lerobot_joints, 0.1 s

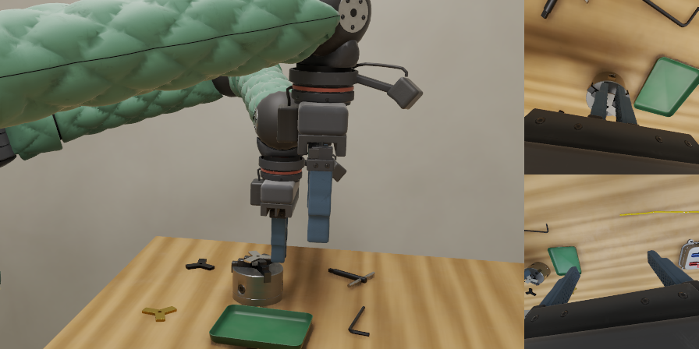R joints 129 58 -113 98 -69 99 -143, 748 -418 1090, 0 0 -100, 0 -100 0, 110. L joints 107 21 -97 103 104 -85 75, 700 -84 927, 0 0 -100, -8 -100 0, 13. Torso joints 479. Camera 728 -1157 1303, -5 97 -23, 100 6 2
{"right_j1.pos": 129.2, "right_j2.pos": 58.0, "right_j3.pos": -112.5, "right_j4.pos": 97.5, "right_j5.pos": -69.1, "right_j6.pos": 98.6, "right_j7.pos": -142.9, "right_grip.pos": 100, "left_j1.pos": 106.6, "left_j2.pos": 21.4, "left_j3.pos": -97.2, "left_j4.pos": 102.9, "left_j5.pos": 104.4, "left_j6.pos": -85.1, "left_j7.pos": 75.2, "left_grip.pos": 12, "t1.pos": 478.7}

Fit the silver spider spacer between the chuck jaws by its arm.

{"right_j1.pos": 129.2, "right_j2.pos": 58.0, "right_j3.pos": -112.5, "right_j4.pos": 97.5, "right_j5.pos": -69.1, "right_j6.pos": 98.6, "right_j7.pos": -143.0, "right_grip.pos": 100, "left_j1.pos": 106.2, "left_j2.pos": 21.4, "left_j3.pos": -97.4, "left_j4.pos": 103.0, "left_j5.pos": 104.1, "left_j6.pos": -84.8, "left_j7.pos": 75.3, "left_grip.pos": 8, "t1.pos": 478.7}
